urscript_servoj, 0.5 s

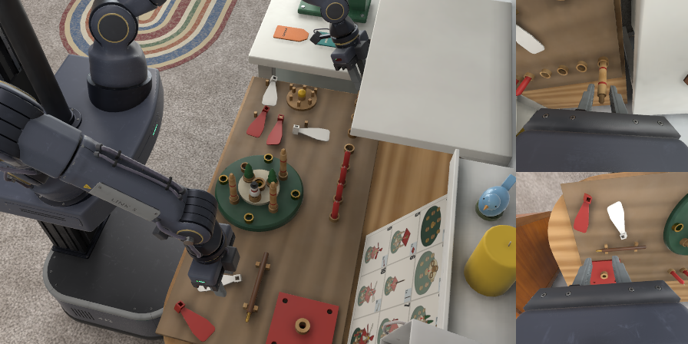R joints 15 26 4 103 -29 43 8, 474 -310 157, 14 0 -99, 0 100 0, 37. L joints 24 50 9 73 -13 30 -35, 654 341 98, 45 -16 -88, 34 94 0, 28. Torso joints 452. Base. Camera 672 -711 1106, -17 56 -81, 97 25 -3
servoj([0.2553, 0.4457, 0.0716, 1.8057, -0.5134, 0.7447, 0.1421]) # right
rq_move(168) # right
servoj([0.4183, 0.8655, 0.1592, 1.2746, -0.2264, 0.5220, -0.6121]) # left
rq_move(191) # left
set_torso([0.452])
set_base([0.000, 0.000, 0.0000])

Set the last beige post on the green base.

servoj([0.4206, 0.8743, 0.1579, 1.2762, -0.2276, 0.5119, -0.6140]) # left
rq_move(232) # left
set_base([0.000, 0.000, -0.0004])
